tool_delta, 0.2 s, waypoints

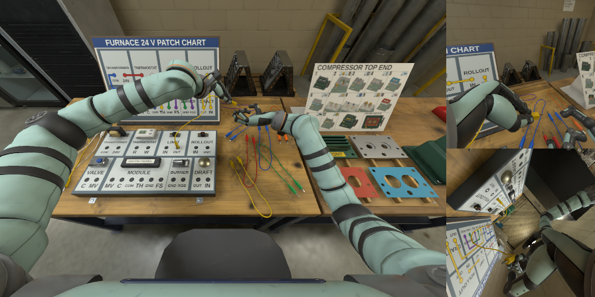R 66 343 419, -52 -1 85, -85 -1 -52, 33, tips 13 9 93, 13 71 94, 5 38 64. L 19 324 448, 67 74 2, 4 -2 -100, 1, tips 14 -25 104, 18 -33 102, 7 -43 106. Base. Head 0 49. Camera 568, 0 81 58, 100 0 0

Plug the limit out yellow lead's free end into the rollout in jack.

R503496495505516501504t500496502i500502501m500499498 L477500497503486502499t499486496i499502499m497512493 B500500500 E500499
